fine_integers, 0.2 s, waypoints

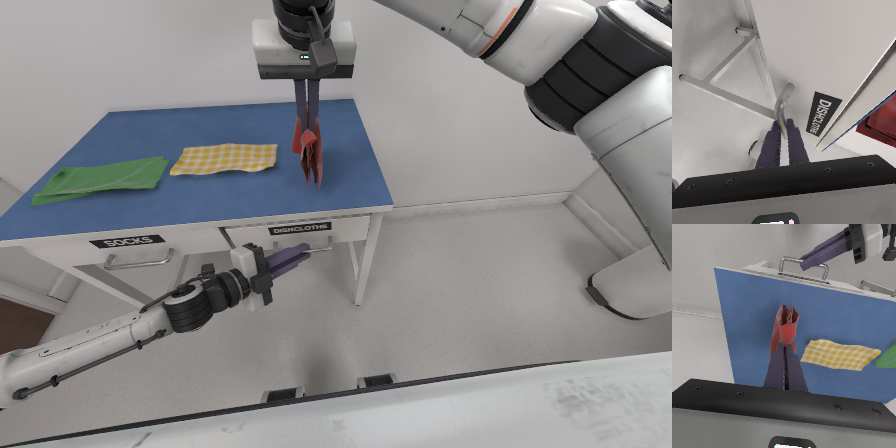R 575 -6 921, 37 5 -93, -3 100 4, 4. L 453 34 660, 58 -73 -37, 54 1 84, 12. Base. Head -7 52. Camera 145 -9 1149, 62 -7 -78, -12 -99 0
57516,-618,92104,-343,27569,668,370,45301,3411,66021,16562,10333,1507,1165,0,0,0,-1207,9000

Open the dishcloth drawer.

57493,-620,92130,-340,27562,660,394,44608,3496,66023,16578,10338,1488,580,0,2,1,-1186,9005
